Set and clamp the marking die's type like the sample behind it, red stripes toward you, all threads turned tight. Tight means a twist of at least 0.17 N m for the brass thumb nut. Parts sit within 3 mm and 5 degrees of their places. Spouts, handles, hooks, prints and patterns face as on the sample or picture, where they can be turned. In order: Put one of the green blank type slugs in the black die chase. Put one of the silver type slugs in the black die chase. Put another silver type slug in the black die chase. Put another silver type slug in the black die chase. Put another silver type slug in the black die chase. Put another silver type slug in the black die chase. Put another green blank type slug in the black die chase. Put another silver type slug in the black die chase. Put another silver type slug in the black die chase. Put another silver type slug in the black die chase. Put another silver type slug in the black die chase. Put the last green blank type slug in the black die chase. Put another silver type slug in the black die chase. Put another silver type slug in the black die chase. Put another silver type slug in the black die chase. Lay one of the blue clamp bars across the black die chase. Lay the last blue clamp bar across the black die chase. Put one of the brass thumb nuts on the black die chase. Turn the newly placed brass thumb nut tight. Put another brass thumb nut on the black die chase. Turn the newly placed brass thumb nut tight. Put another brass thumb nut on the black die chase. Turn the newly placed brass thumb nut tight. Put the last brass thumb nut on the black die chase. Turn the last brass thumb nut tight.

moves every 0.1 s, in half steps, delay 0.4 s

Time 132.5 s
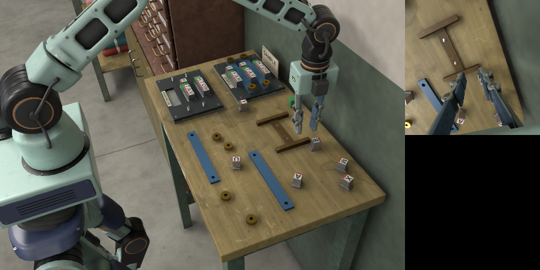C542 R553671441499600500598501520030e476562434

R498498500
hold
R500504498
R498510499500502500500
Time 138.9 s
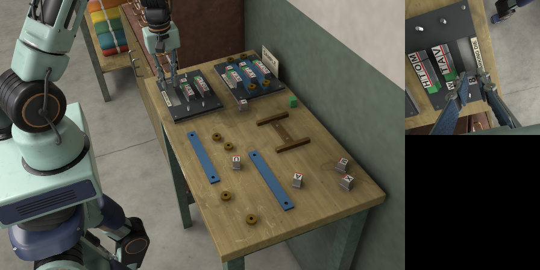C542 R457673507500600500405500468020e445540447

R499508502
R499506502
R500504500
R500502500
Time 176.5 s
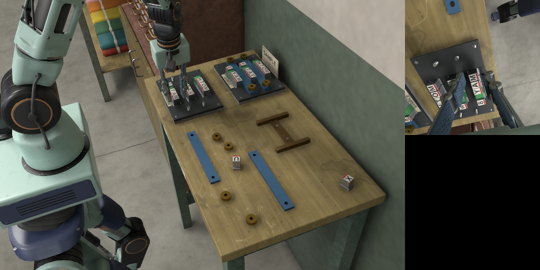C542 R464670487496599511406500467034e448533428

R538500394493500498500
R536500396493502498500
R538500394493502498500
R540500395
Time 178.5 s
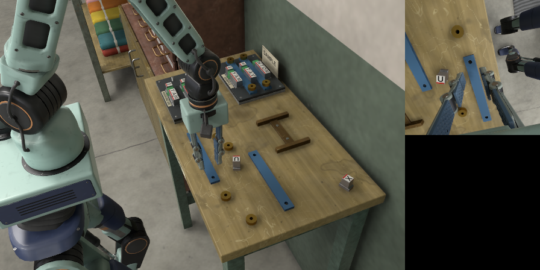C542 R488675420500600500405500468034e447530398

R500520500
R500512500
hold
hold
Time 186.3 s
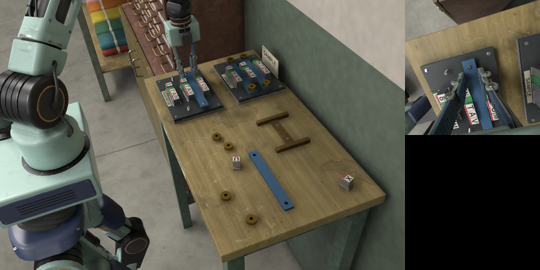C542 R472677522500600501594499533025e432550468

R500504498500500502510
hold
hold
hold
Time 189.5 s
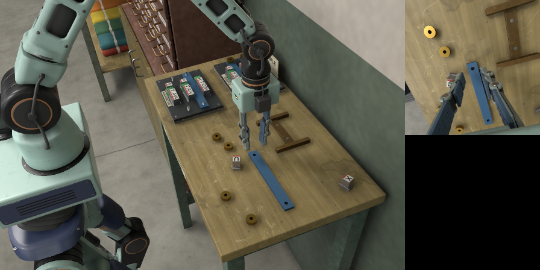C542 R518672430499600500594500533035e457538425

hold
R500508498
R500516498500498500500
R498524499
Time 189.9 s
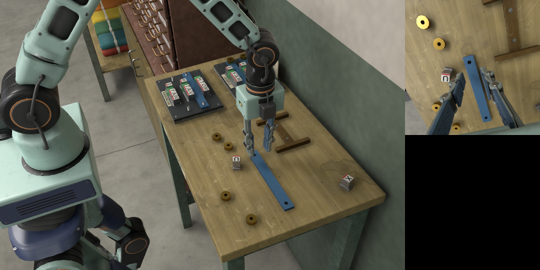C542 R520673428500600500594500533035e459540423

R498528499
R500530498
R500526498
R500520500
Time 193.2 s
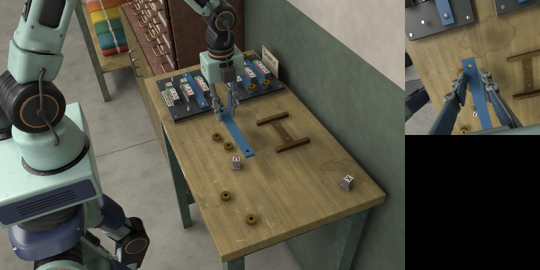C542 R498667460500600500594500534025e444533435

R442500589
R440500589
R442500589
R442500589
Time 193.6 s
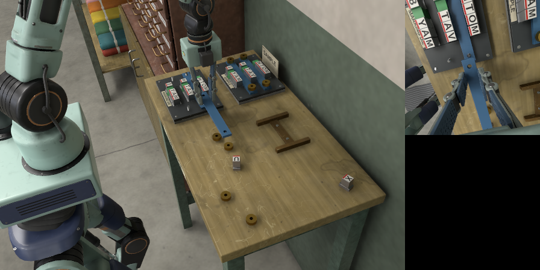C542 R485667479500600500594500533025e438533443

R443500586500502500500
R447506579
R457512566
R470514547
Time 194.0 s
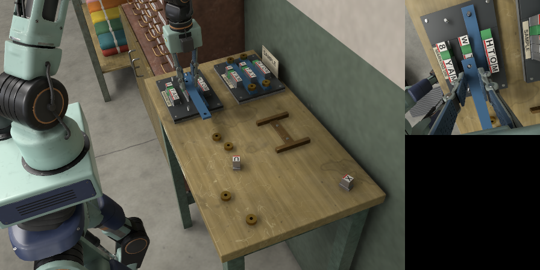C542 R471667502500600500594500533025e430537453

R482510527
R493504512
R499502502
hold
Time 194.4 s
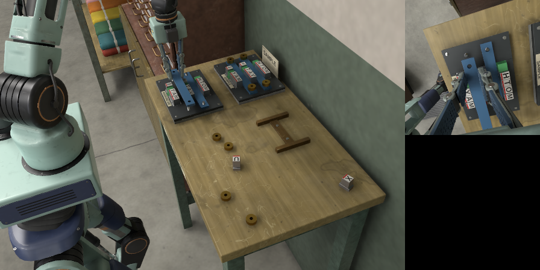C542 R462669515500600500595500533025e427540460

hold
R500502500500498500500
R499504502
R500506500
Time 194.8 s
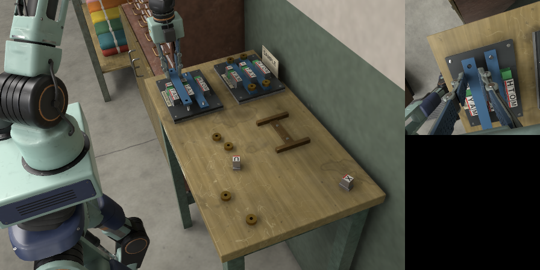C542 R460670518500600500595500533025e426542462

R500506500
R500508500
R500510500
R500510500
R500512498
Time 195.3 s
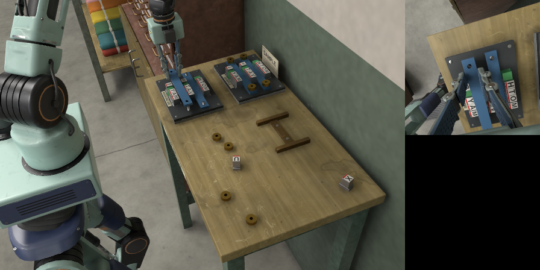C542 R460671518500600500594500533025e426542463

R500512498
R500512500
R500512500
R500512500
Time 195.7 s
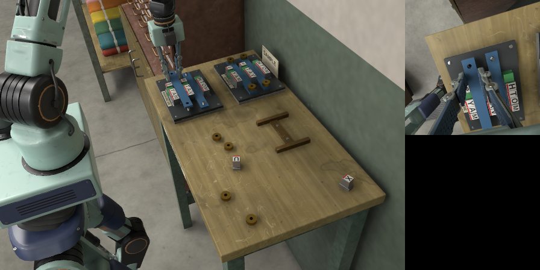C542 R460674518500600500594500533025e427544464

R500510500
R500506500
hold
R500500500
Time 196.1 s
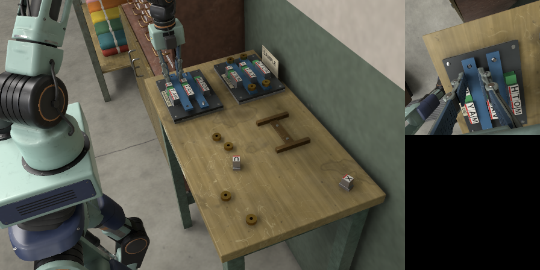C542 R460676518500600500594500534025e427545465

hold
hold
R500500500500500500510
hold
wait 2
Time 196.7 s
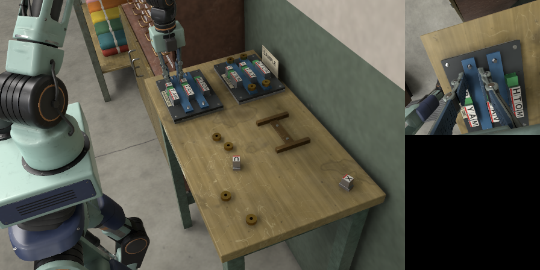C542 R460678518500600500594500533025e428545466

R500494500
R500482500
R501470498500498500500
R503460495500494500500
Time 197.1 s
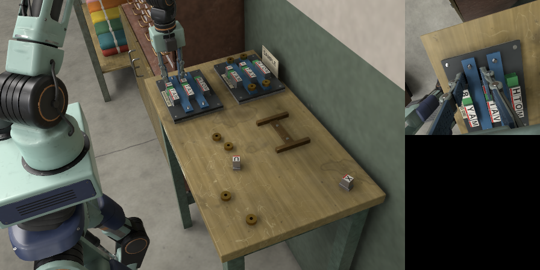C542 R460678518500600500594500533035e428545466

R506464490500486500500
R511480479500472500500
R517494467500458500500
R520498458500444500500
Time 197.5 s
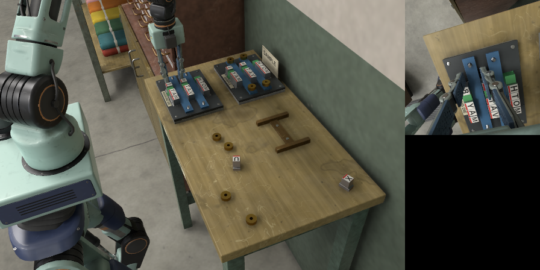C542 R460673518500600500594500535035e427542463

R525500451500436500500
R526500448500434500500
R525500451500434500500
R525500451500434500500
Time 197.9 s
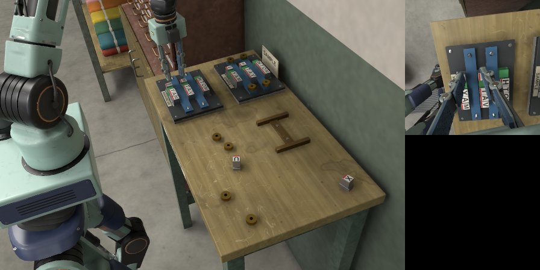C542 R462669513500600501585500552035e428540459

R527500450500434500500
R526500448498432500500
R524500449500434500500
R525500451500434500500
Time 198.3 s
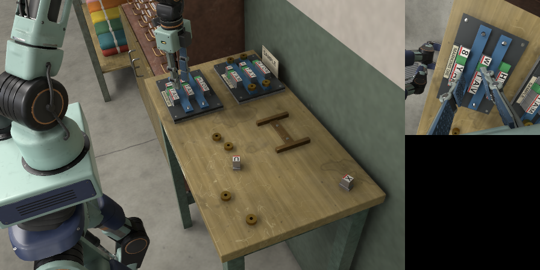C542 R468669501500600501545499589035e436536449

R526500448500434500500
R526500448500434502500
R527500450500434500500
R525500451500434500500e524498457
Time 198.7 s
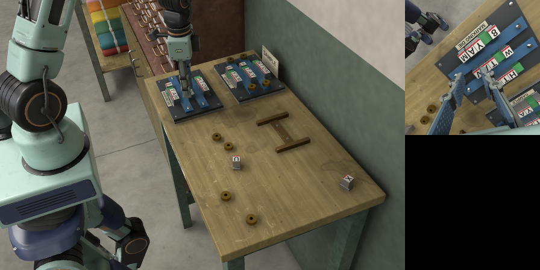C542 R473669491500600500502500600035e440534443

R525500451500432500500e524498455
R527500450500434500500e520498458
R527500450500434500500
R525500451500434500500
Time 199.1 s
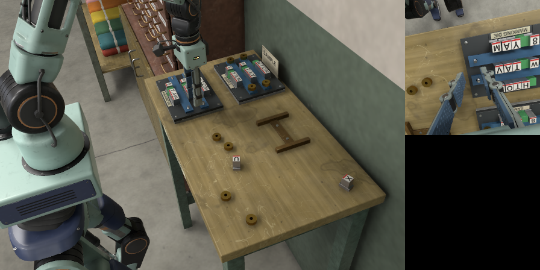C542 R479669480500600501453500588035e445533434

R524500449500434500500
R526500448500434500500
R525506453500438500500
R522514457500442500500
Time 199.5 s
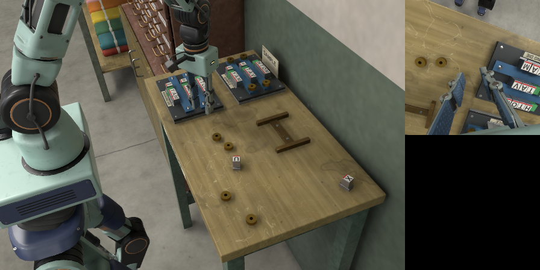C542 R485669469500600500416500554035e449533424

R517516469500454500500
R511516479500470500500
R505510488500484498500
R501504496
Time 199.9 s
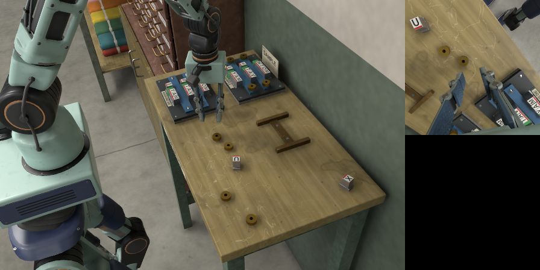C542 R491670456500600500400500503035e454534413

R500502500500500500500
hold
R500500500
R500502500500492500500
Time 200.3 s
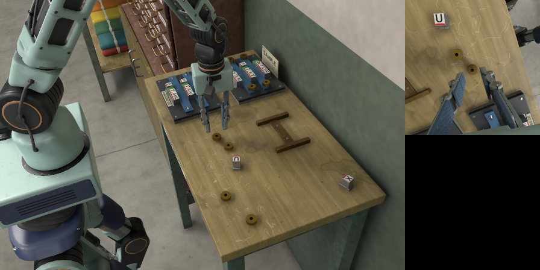C542 R493673452500600500401500483035e456535411

R500510500500478500500
R500518500500472500500
R500526498500472500500
R500528498500478500500
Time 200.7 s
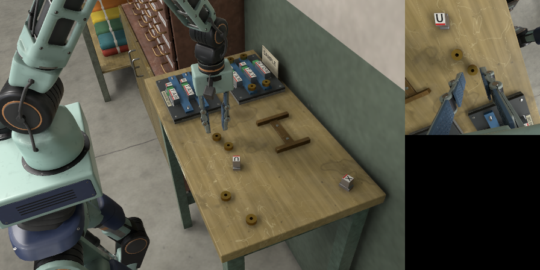C542 R493673452500600500402500483035e457535411

R500528500
R500522500
R500514500
R500508500
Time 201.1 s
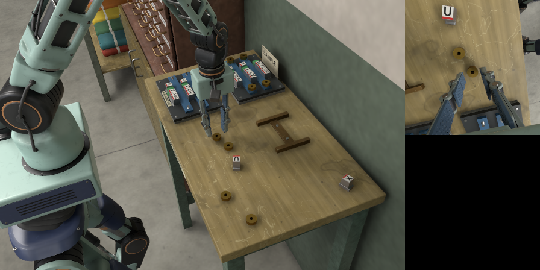C542 R493678452500600500407499463035e461539410

hold
R500500500
hold
hold
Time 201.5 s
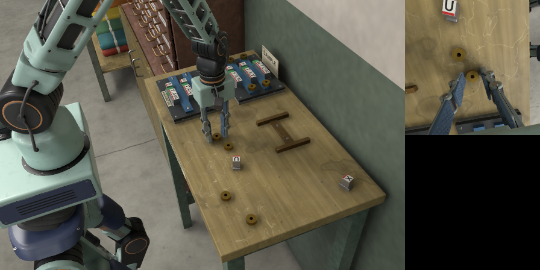C542 R493682452500600500408500461035e463541412

R500500500500498500480
hold
hold
hold
hold
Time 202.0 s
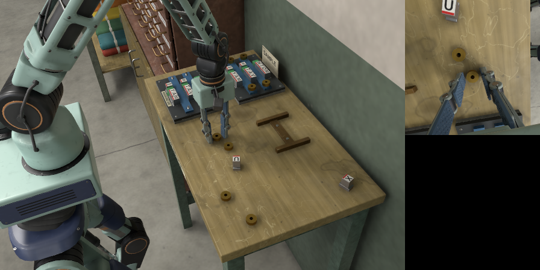C542 R493682452500600500408500461035e463541412

hold
R500494500
R500480500
R500462502
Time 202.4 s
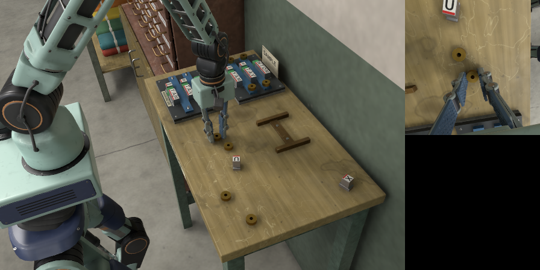C542 R493682452500600500408500460024e463541412

R500444506500496500500
R494444516500484500500
R488462534500468500500
R484482553500452500500
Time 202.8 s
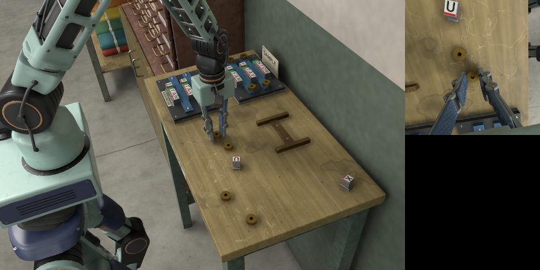C542 R493678452500600500408500460024e460538410

R478494569500434502500
R475498580502424501500
R473500583502422500500
R473500583502422500500
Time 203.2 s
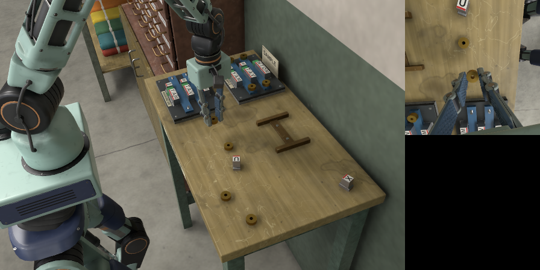C542 R491669457500600500416500445024e456535409

R474500585502422500500
R473500583502422500500e534538531
R473500583502420500500e533542533
R474500585504420499500
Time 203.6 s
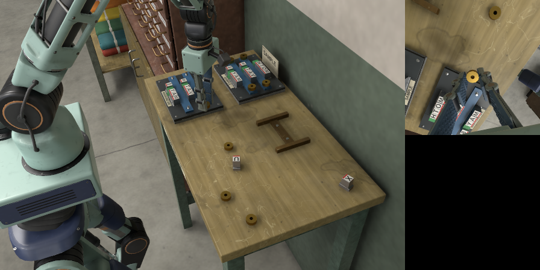C542 R486669475500600500460500408024e461539414

R474500585502422501500
R473500583502422500500
R473500583502422500500
R473500583502422500500
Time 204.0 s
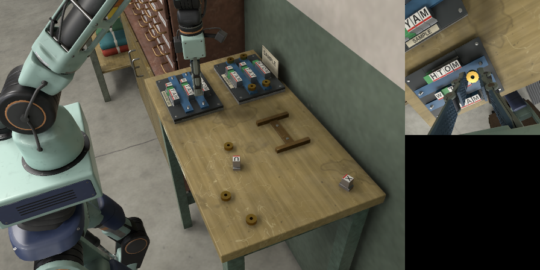C542 R480669496500600500527500404024e469550424

R474502579502424500500
R478506569502434500500
R482514554502448500500
R488518536502466500500
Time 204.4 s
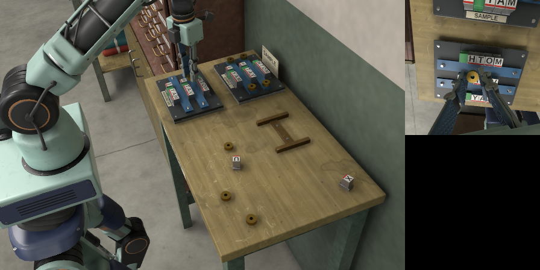C542 R474669512500600500571500430024e473557433

R496516517502484500500
R499510504502494500500
hold
hold
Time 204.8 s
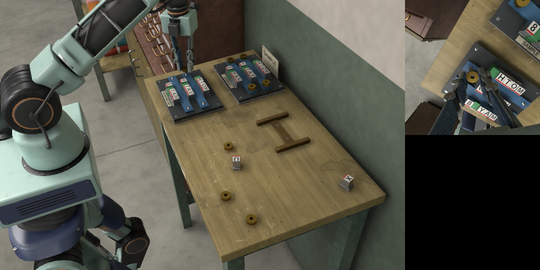C542 R470671526500600500595500468024e474567444

hold
hold
R502500500
R504502499
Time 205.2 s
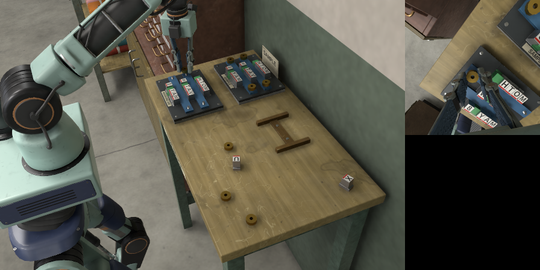C542 R470673527500600500596500472024e474569446

hold
R500504500
R500506500
R500508498
R500506498
R500506500
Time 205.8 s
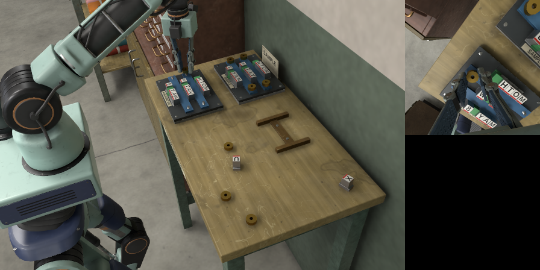C542 R470673527500600500596500472024e474569446

hold
R500500500498500500500
R500500498
hold
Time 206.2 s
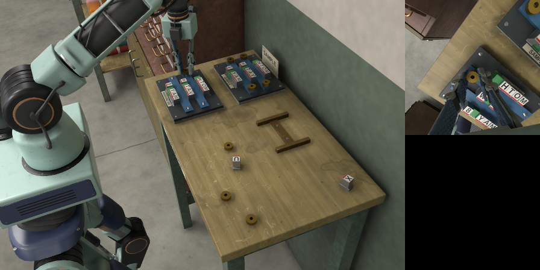C542 R470675527500600501596500472024e474570446

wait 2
R500500498498508500500
R500500498498524500500
R500500498498556500500
R500500498498586500500e487486507
R500500498498600500500
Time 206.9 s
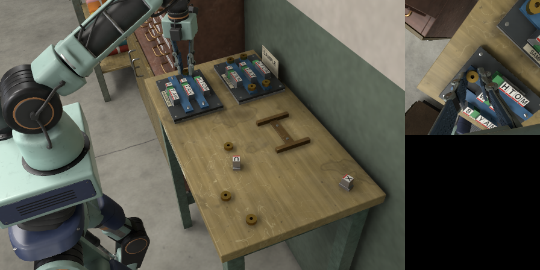C542 R470675527500600500596500472024e474570446

R500500498498604500500
R500500498498602500500
R500500498498602500500
R500502498498604500500
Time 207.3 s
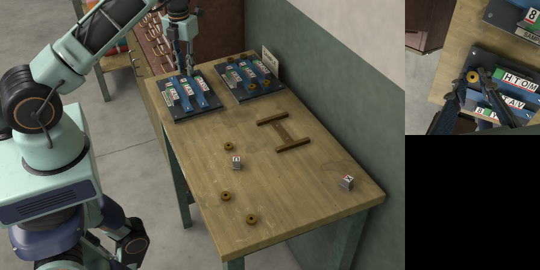C542 R470675527500600500572500430024e471567448

R500502498496602501500e479484514
R500502498496604501500
R500502498496604499500
R500502498496602499500
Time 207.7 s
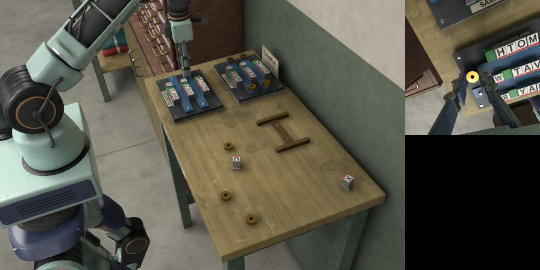C542 R470675527500600501511501401024e467562450

R500502498496604501500
R500502498498604500500
R500502498496602501500
R500502498496604501500e477492516
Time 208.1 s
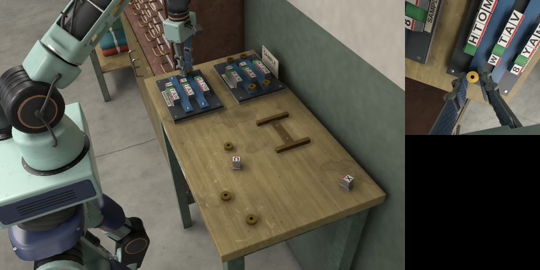C542 R470675527500600501439501421024e462558453

R501502498498604500500
R501502498498602500500
R501502498498602500500
R501502498498604500500
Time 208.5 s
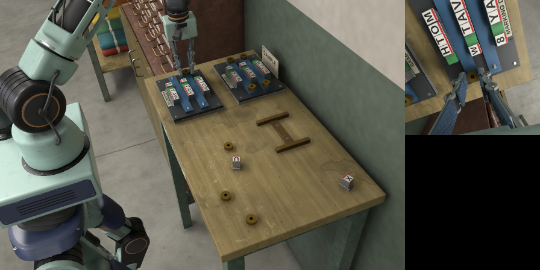C542 R470675527500600500400500497024e454554457

R501502498498602500500
R501502498498602499500
R501502498498602499500
R501502498498602499500
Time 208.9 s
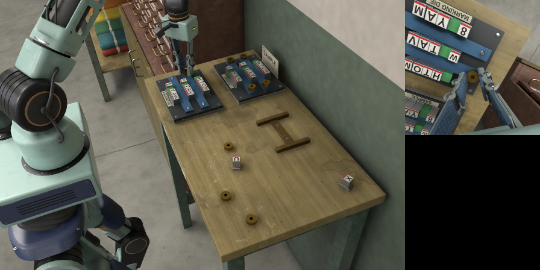C542 R470675527500600500421500561024e449552460

R503502497496604499500
R503502497496604501500
R503502497496602499500e477502514
R503502497496602499500
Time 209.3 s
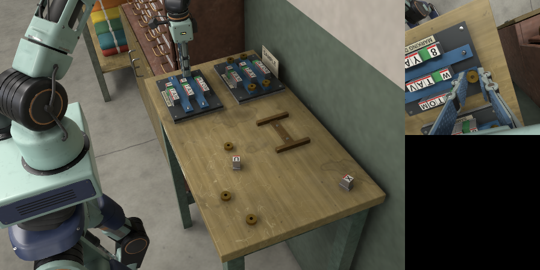C542 R470675527500600501486499599024e443551463

R503502497498602499500
R503502497498602499500
R503502497498602500500
R503502497498602500500
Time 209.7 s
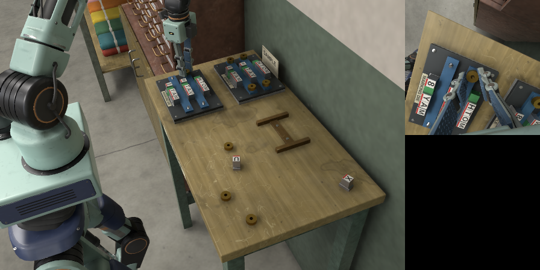C542 R470675527500600501561500579024e437550467

R503502497496600501500
R503502497496592501500
R505502497498582499500e455516526
R505502497498562499500e449520529
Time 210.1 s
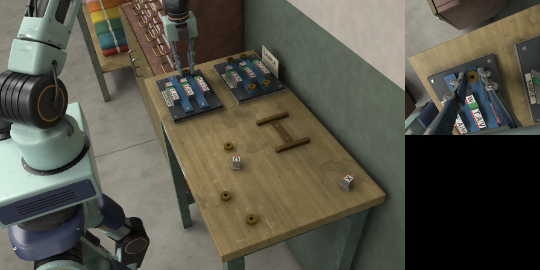C542 R470675527500600501599500514024e430551470

R505500497498542499500e459518525
R505500497498522499500
hold
hold
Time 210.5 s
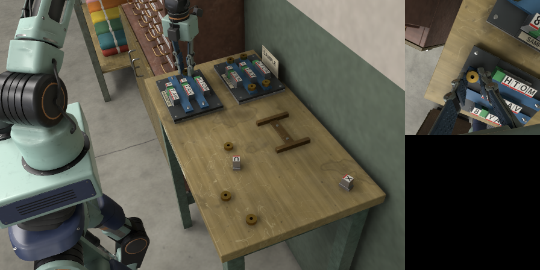C542 R470675527499600501585501447024e423553474

R503500497500490498510e489506505
R502500500500476498500e485508508
R502500500500442498500
R500502500500412500500
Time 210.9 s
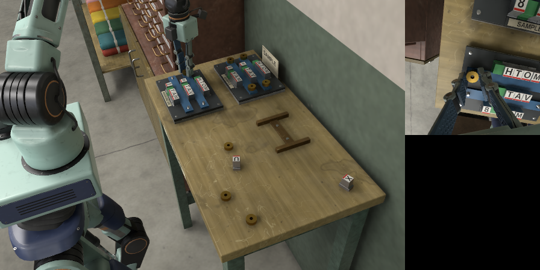C542 R470675527499600500573501431024e417555477

R500502500500398500500
R498500500500396500500
R498498500502396500500
R500500500502398500500
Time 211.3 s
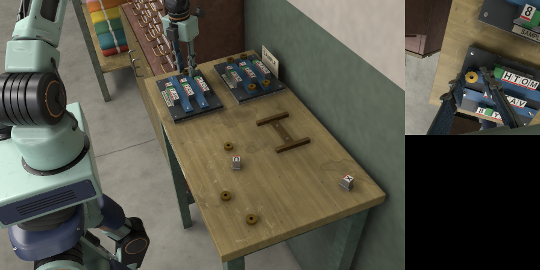C542 R470675527500600500586500448034e417556478

R500500500500396500500
R500500500500396500500
R500500500500398502500
R500500498500396502500
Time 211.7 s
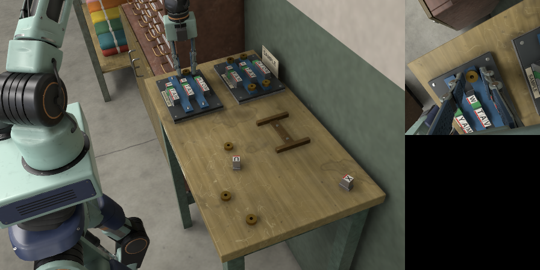C542 R470675527500600500594500533034e424552473

R500500500500396500500
R498500500500398500500
R499500502500396502500
R500500500502398501500
